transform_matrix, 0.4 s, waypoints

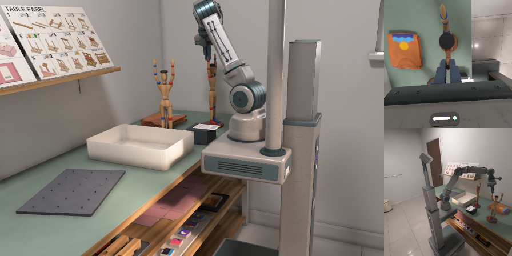R 414 -445 385, 0 -25 -97, -100 0 -1, 7. Base. Camera -361 1367 564, 42 -86 -27, -90 -43 -3
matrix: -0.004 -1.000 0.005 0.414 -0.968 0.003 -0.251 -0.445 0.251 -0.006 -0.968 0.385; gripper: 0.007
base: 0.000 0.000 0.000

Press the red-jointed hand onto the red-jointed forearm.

matrix: -0.007 -1.000 -0.004 0.415 -0.970 0.008 -0.242 -0.447 0.242 0.002 -0.970 0.384; gripper: 0.000
